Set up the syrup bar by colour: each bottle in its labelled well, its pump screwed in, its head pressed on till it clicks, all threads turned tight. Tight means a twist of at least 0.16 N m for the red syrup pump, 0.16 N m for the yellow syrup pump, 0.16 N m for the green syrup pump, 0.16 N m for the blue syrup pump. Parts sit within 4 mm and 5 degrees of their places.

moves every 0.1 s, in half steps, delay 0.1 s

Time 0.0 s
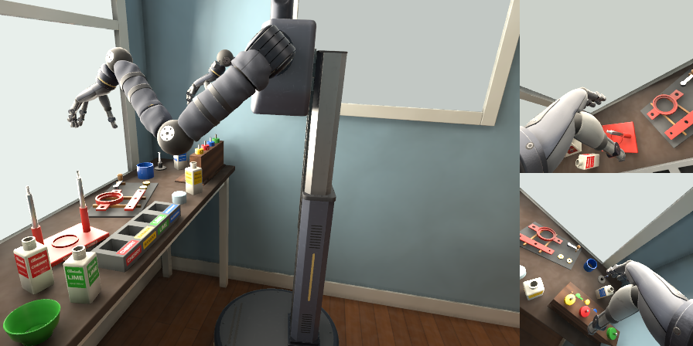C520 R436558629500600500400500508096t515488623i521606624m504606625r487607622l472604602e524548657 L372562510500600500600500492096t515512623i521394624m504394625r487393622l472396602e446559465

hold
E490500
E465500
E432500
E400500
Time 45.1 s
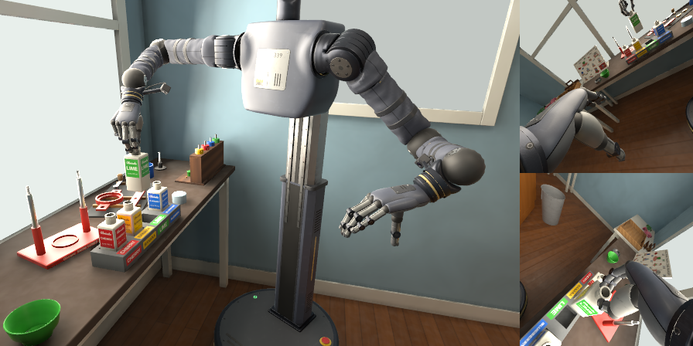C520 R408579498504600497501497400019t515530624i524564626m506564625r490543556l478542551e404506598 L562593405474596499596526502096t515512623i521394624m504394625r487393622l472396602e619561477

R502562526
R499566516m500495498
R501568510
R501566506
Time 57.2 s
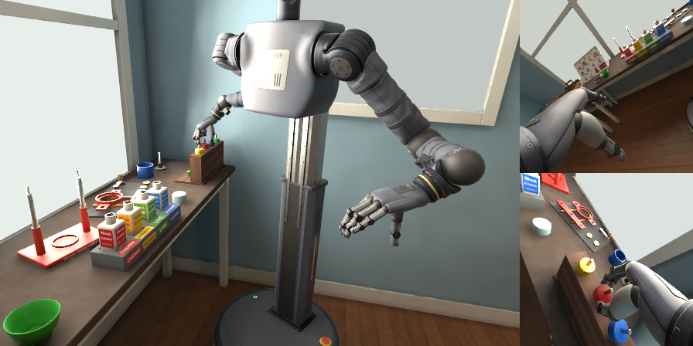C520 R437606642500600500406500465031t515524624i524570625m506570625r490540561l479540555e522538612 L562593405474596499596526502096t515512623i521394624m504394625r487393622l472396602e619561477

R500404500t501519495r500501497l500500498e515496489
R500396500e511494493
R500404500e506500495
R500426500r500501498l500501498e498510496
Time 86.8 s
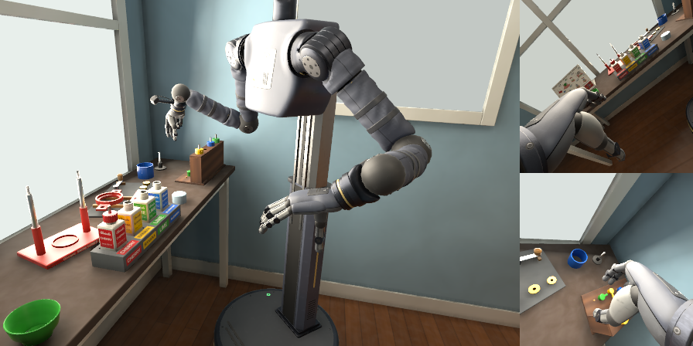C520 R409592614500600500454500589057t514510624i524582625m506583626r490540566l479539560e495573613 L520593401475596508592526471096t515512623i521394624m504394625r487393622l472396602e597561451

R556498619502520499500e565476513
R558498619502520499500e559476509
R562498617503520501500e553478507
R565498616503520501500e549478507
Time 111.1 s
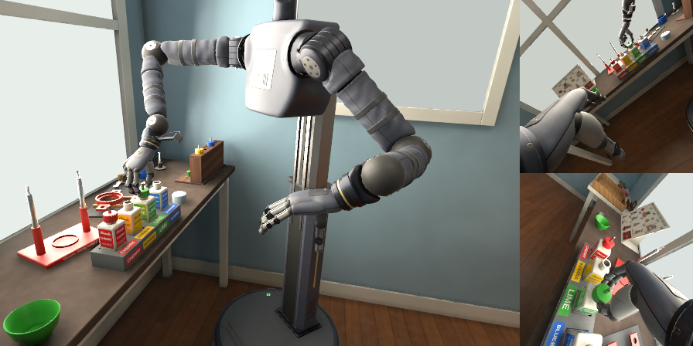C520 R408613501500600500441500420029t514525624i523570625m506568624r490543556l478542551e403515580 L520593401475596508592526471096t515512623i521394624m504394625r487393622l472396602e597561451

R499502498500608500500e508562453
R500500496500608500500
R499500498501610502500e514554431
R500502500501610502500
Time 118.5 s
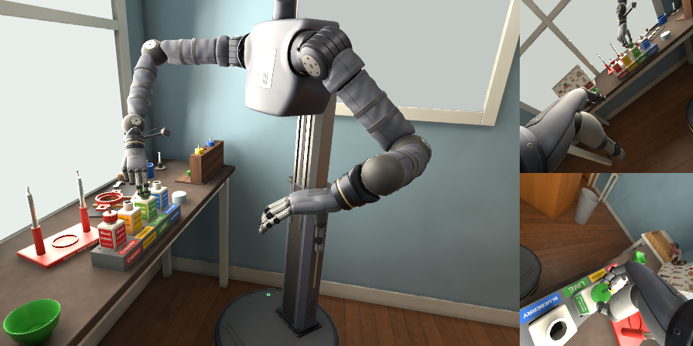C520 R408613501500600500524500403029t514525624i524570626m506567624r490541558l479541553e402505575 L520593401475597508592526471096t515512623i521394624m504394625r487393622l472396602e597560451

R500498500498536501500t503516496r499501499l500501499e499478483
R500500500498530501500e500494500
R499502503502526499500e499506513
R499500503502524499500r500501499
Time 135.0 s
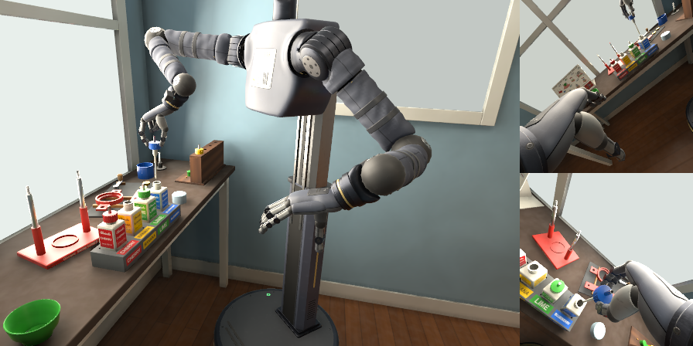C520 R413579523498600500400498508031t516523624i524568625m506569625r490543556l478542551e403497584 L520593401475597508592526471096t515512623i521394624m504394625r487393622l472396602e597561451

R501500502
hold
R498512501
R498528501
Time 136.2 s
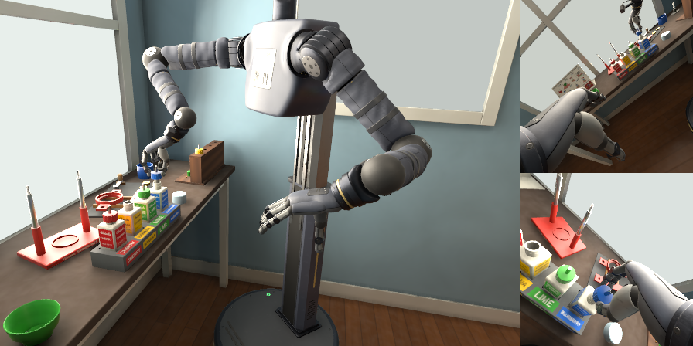C520 R413608523499600500400499508031t516523624i524568625m506569625r490543556l478542551e403515577 L520593401475597508592526471096t515512623i521394624m504394625r487393622l472396602e597561451

hold
R500508500
R500516500501500497500t502522494i498489497m500490497
R500520500t502523494
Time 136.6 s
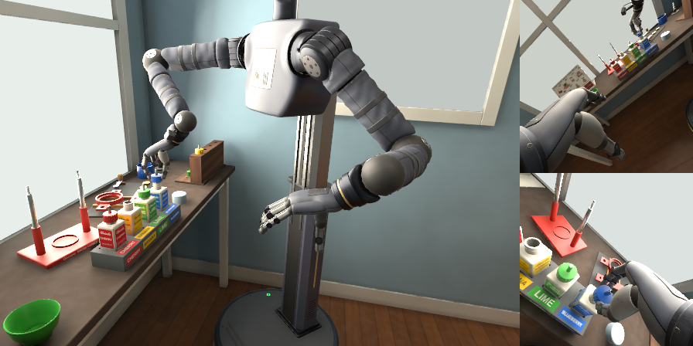C520 R413610523499600500400499508031t516523624i524568625m506569625r490543556l478542551e403516576 L521593401475596508592526471096t515512623i521394624m504394625r487393622l472396602e597561451

R500518500500504500500m500489496
R500514500500526500500e501516478
R500504500500554500500
R501504502500584500500
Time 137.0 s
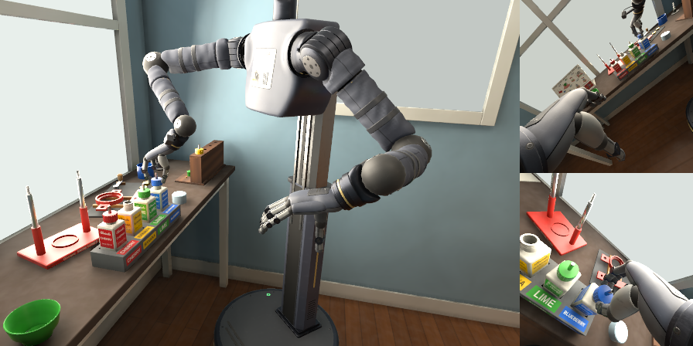C520 R413612523499600500402499521030t515523624i523568625m506569625r490543556l478542551e403519573 L521593401475596508592526471096t515512623i521394624m504394625r487393622l472396602e597561451

R501504502500606500500
R501504502502616499500
R503506501502618499500e511536476
R503504501502618499500e506518480
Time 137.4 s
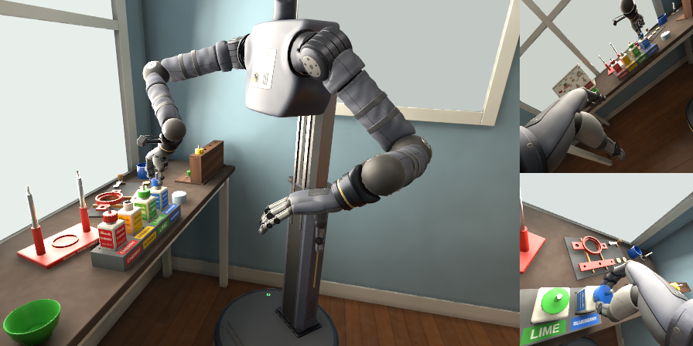C520 R413612523499600500445499583030t515523624i523568625m507569625r490543556l478542551e406528567 L521593401475596508592526471096t515512623i521394624m504394625r487393622l472396602e597561451

R502504499499618498500
R500504500499620498500
R501504502500620500500
R501506502500618500500e505516533
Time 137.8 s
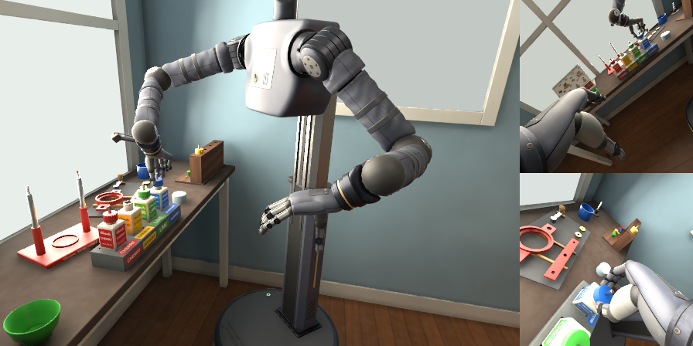C520 R413612523500600501529500596030t515523624i523568625m507569625r490543556l478542551e407533569 L521593401475596508592526471096t515512623i521394624m504394625r487393622l472396602e597561451

R500504500499618498500
R500504500499618498500
R500506500499618498500
R500504500500620500500
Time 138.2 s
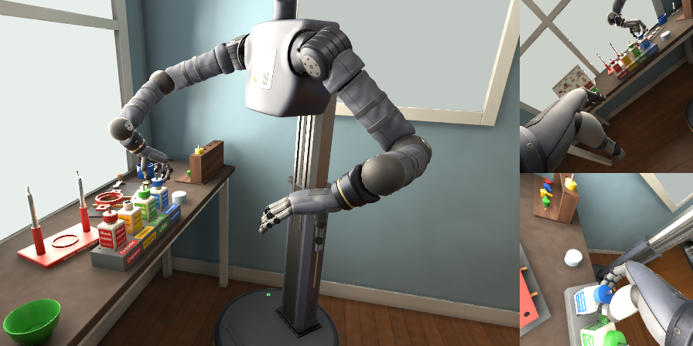C520 R413612523501600501592499540030t515523624i523568625m507569625r490543556l478542551e409535581 L521593401475596508592526471096t515512623i521394624m504394625r487393622l472396602e597561451

R500504500498620501500
R498506501498618501500
R498506501498618501500
R498506501500620500500
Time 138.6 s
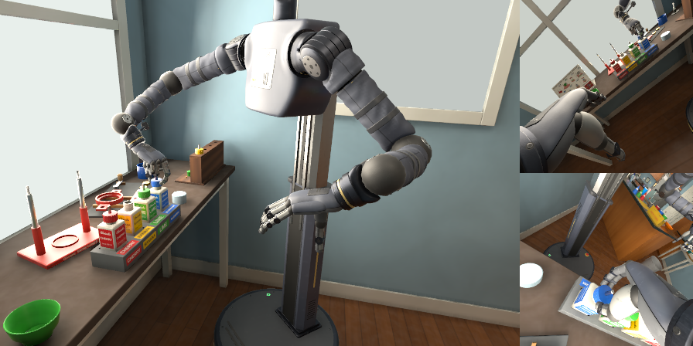C520 R413613523500600500589500455030t515523624i523568625m507569625r490543556l478542551e414535601 L521593401475596508592526471096t515512623i521394624m504394625r487393622l472396602e597561451

R496504502498616501500
R496504502498598501500
R498504501498578501500
R498506501498568501500e523498534
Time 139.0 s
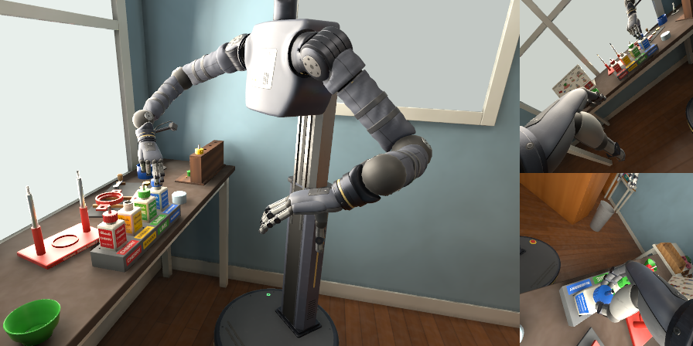C520 R413613523500600500533500405030t516523624i523568625m507569625r490543556l478542551e420530615 L521593401475596508592526471096t515512623i521394624m504394625r487393622l472396602e597561451

R498504501498556501500e525510528
R498504501500538500500
R499504498500524500500e523526512
R497504499500518500500e532540514
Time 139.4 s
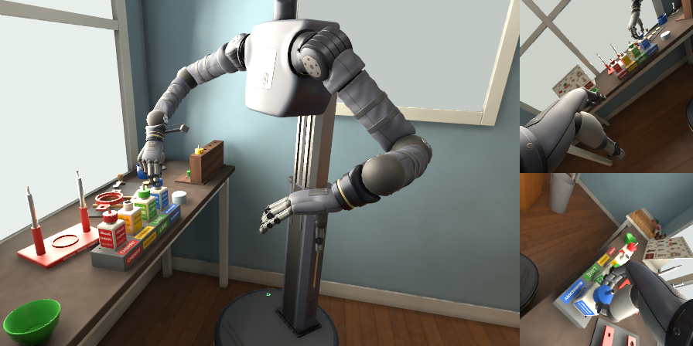C520 R413613523500600499498499400030t516523624i523568625m507569625r490543556l478542551e425533619 L521593401475596508592526471096t515512623i521394624m504394625r487393622l472396602e597561451

R500502496498516501500e548560514
R499502498498518501500e564576512
R498504501500518500500e572580506
R497504503500518500500e568570501
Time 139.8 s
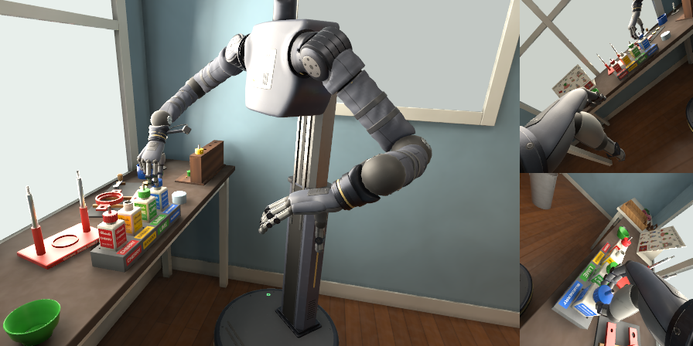C520 R413613523500600499485499401030t516523624i523568625m507569625r490543556l478542551e437548622 L521593401475596508592526471096t515512623i521394624m504394625r487393622l472396602e597561451

R497504503501512502500
hold
hold
hold
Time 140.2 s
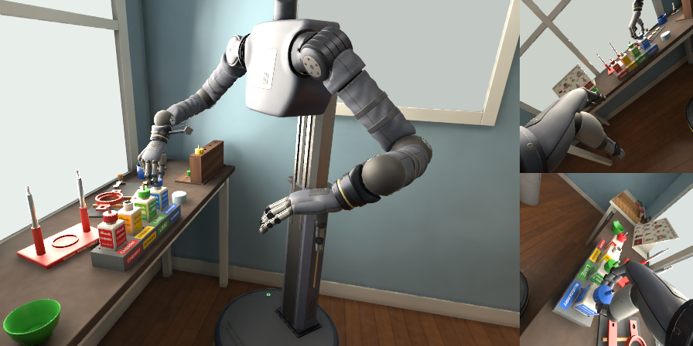C520 R413613523500600499479499402030t516523624i523568625m507569625r490543556l478542551e442552622 L521593401475596508592526471096t515512623i521394624m504394625r487393622l472396602e597561451

R498500501t501523493i499489497
hold
hold
hold
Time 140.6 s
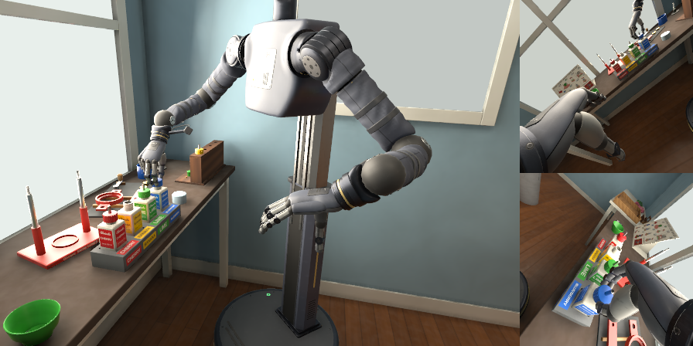C520 R413613523500600499479499402030t515523624i524568625m507569625r490543556l478542551e442552622 L521593401475596508592526471096t515512623i521394624m504394625r487393622l472396602e597561451

R500500500
hold
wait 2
R498502501500502500500t501521494i498490497m499491497e508510499
R498504501500500500500t500510498i499496499m500496499e515518495
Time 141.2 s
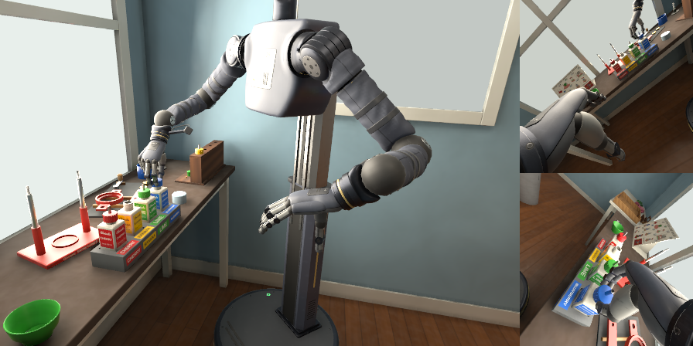C520 R413613523500600499478499402030t515523624i524568625m506569625r490543556l478542551e443553622 L520593401475596508592526471096t515512623i521394624m504394625r487393622l472396602e597561451

R498504501502476499500t500499500i500501500m500501500e504514489
R498504501502448499500t500498500i500502500m500502500
R497504499500422500500t500497500i500503500m500503500e446476476
R497502499500404500500t500497500i500504500m500504500
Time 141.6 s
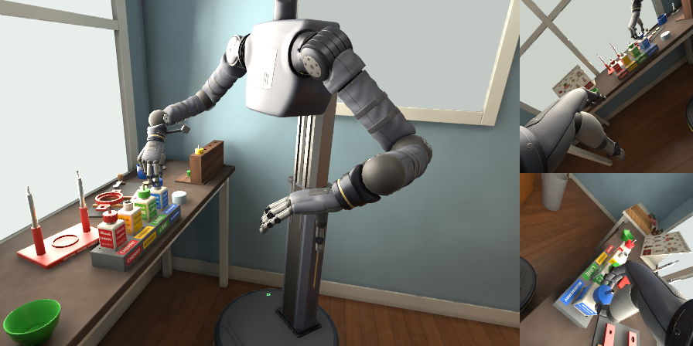C520 R413613523500600500512500401035t516521624i524570625m506571625r490543556l478542551e438552618 L521593401475596508592526471096t515512623i521394624m504394625r487393622l472396602e597561451

R497498499500396500500t500495500i500506500m500506500r500499502l500499501
R502496499499392498500i500505500r500499504l501498505
R502496499499392498500t499498500i500504500r500497505l500499503
R502498499500392500500r500498506l501498505
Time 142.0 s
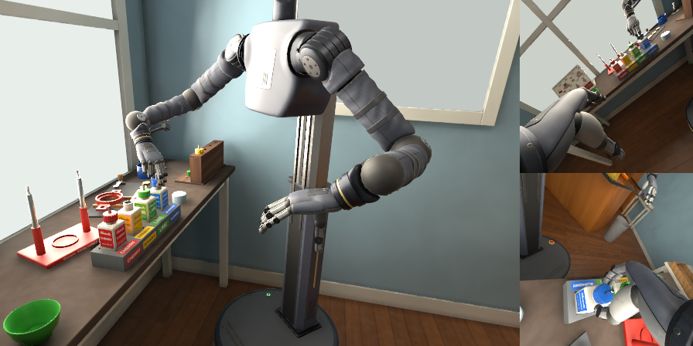C520 R413613523500600499579499439045t515517624i524576625m506577625r490541560l478540554e427553604 L520593401475596508592526471096t515512623i521394624m504394625r487393622l472396602e597561451

R500500500502392499500r500500504l501499504
R498500501502392499500r500501504l501499504
R499498498501390502500r500500502
R501498497501390502500r500500502e455458426
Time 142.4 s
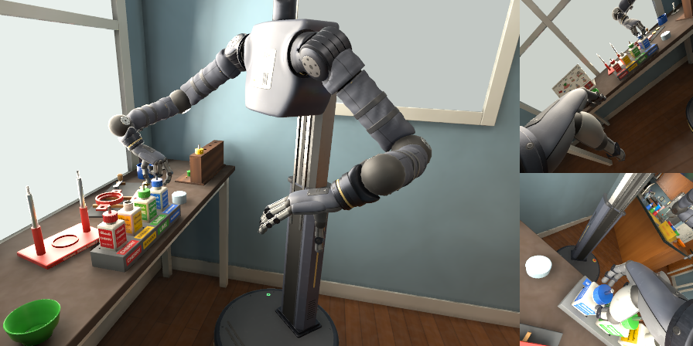C520 R413613523500600499599500515046t515517624i524577625m506577625r490541565l479539559e419552586 L520593401475597508592526471096t515512623i521394624m504394625r487393622l472396602e597561451

R502498499503392501500r500499501l500500501e445430433
R496498502501392502500e448424435
R498500501500392500500e461432441
R499500503502394499500e472440447
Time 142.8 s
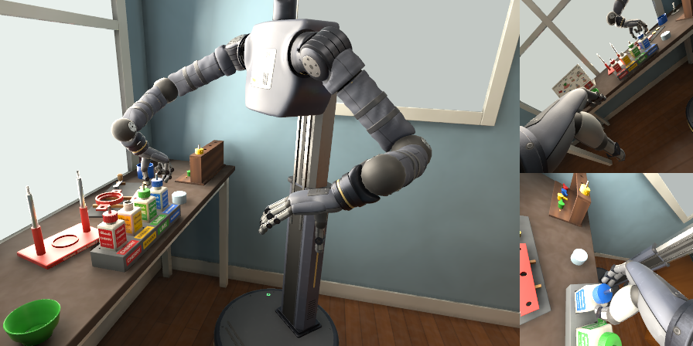C520 R413613523500600499557501582046t515517624i524577625m506577625r490540566l479539560e409537572 L520593401475596508592526471096t515512623i521394624m504394625r487393622l472396602e597561451

R502498504502394499500e480448459
R501498502500392500500
R501500502500392500500
R501500502500396500500
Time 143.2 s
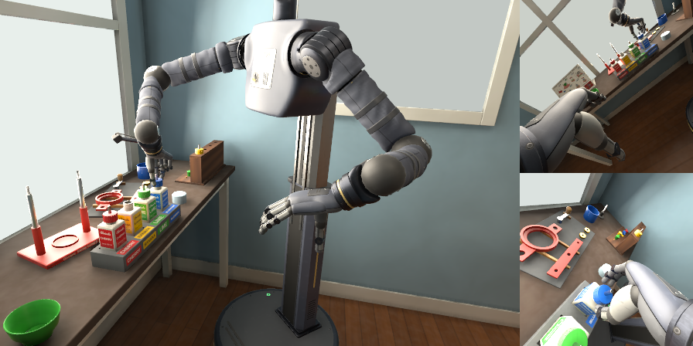C520 R413613523500600500470500596046t515517624i524577625m506577625r490540566l479539560e406529566 L521593401475596508592526471096t515512623i521394624m504394625r487393622l472396602e597561451

R500500500500412500500
R500500500500434500500
R500500500500462500500
hold
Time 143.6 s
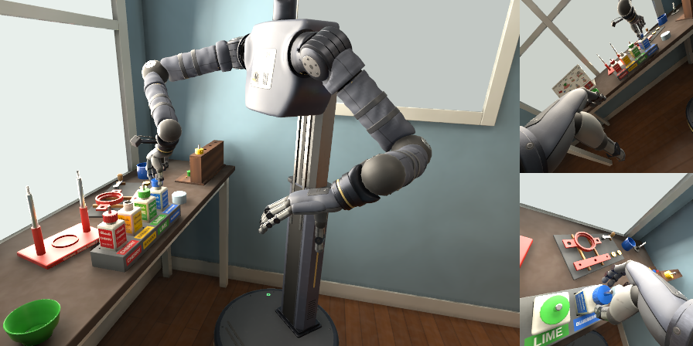C520 R413613523500600500435501576046t515517624i524577625m506577625r490540566l479539560e404524567 L520593401475596508592526471096t515512623i521394624m504394625r487393622l472396602e597561451

hold
R500500500500498500500t500503500i500497500m500497500
Rt500511500i500489500m500488500
Rt500512500i500489500
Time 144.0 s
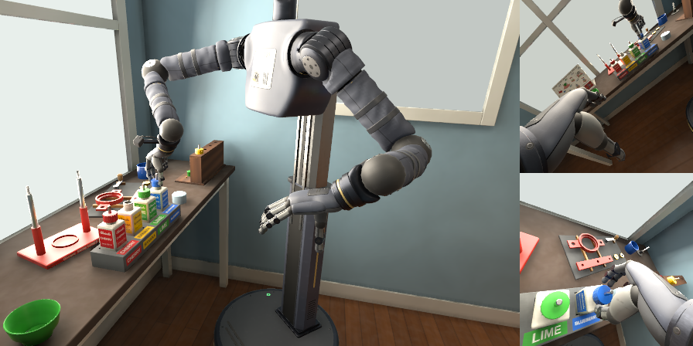C520 R413613523500600500433501574039t515520624i524574625m506574625r490540566l479539560e404524567 L520593401475596508592526471096t515512623i521394624m504394625r487393622l472396602e597561451

R500500500500508500500t500503500i499499500m500499500
R500500500500528500500t501509498i499500499m500499498r500501498l500500498
R500500500500552500500t502518495i499496498m500494496r500500497l501500497
R500500500500578500500t503521494i499491498m500490496e505516491
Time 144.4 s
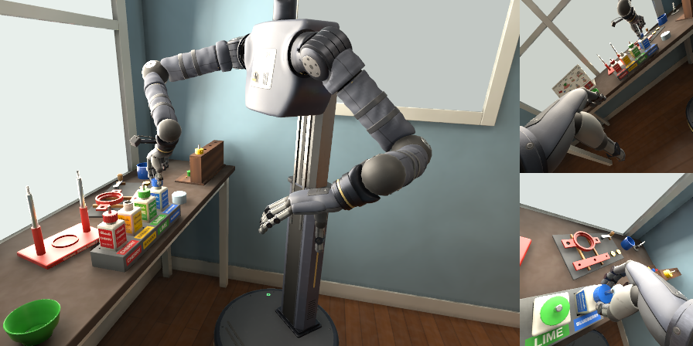C520 R413613523500600499450501586032t515525624i524571625m506572625r490540564l479539558e405526567 L520593401475596508592526471096t515512623i521394624m504394625r487393622l472396602e597561451

R501500502500598500500r500500497l501501497
R500500500500606500500t502521494i499488498m499487496r500500497
R501500502500606500500l500500498
R501500502500606500500r500500497l500500498
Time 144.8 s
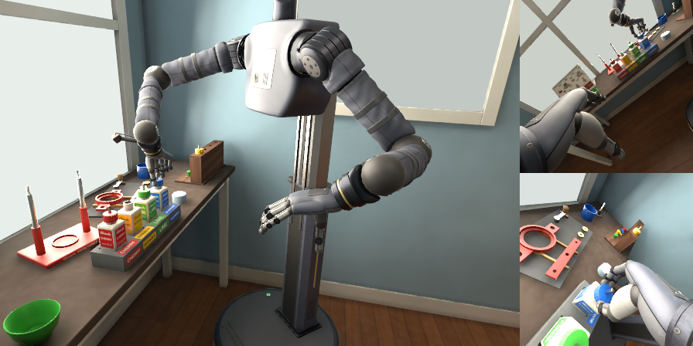C520 R413613523500600500523500597030t514525624i524569625m506571625r490540561l479540555e406531568 L520593401475596508592526471096t515512623i521394624m504394625r487393622l472396602e597561451

R500502500499608498500
R500502500499608498500r500501497l500501498
R500500500500606500500
R500500500501606502500
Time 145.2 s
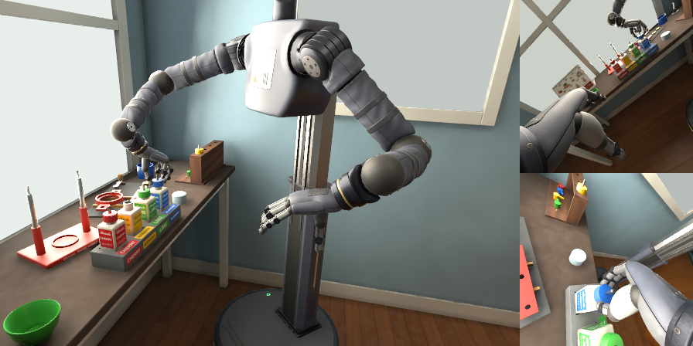C520 R413613523500600500586500550030t514525624i524569625m506571625r490541558l479541553e408535577 L520593401475596508592526471096t515512623i521394624m504394625r487393622l472396602e597561451

R500500500498606501500t503522494r499501499l500501498
R501500502498608501500
R501500502498608501500
R500500500498606501500r500501499
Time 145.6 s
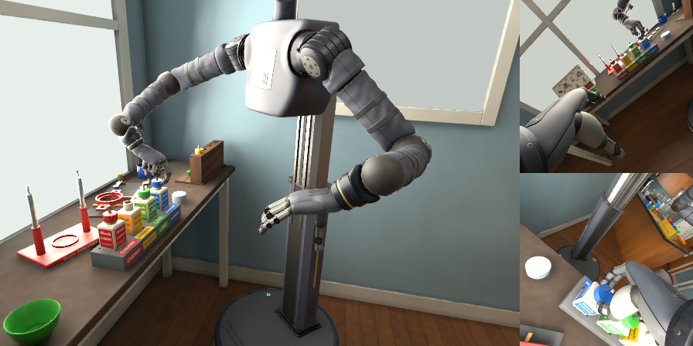C520 R413613523500600500596500472030t514525624i524569625m506571625r490542557l478542551e412536594 L520593401475596508592526471096t515512623i521394624m504394625r487393622l472396602e597561451

R500500500500606500500e528482584
R502500499501608502500
R502502499499604503500
R500502500499590503500
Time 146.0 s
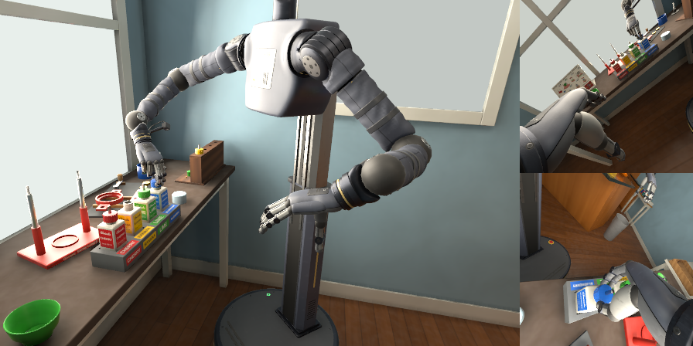C520 R413613523500600501547501412030t514525624i524569625m506571625r490542556l478542551e418531611 L520593401475596508592526471096t515512623i521394624m504394625r487393622l472396602e597561451

R501502502498574501500
R502502499498566501500e525506533
R502500499500550500500
R501500497500532500500e522522516
